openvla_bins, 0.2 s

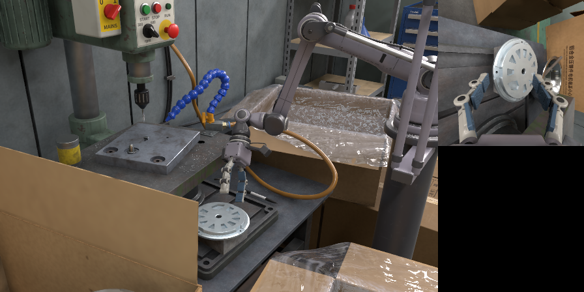R 38 136 1192, -15 92 -35, -48 -38 -79, 80. Camera 726, 1 -91 -42

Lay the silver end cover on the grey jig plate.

126 145 126 128 128 128 193
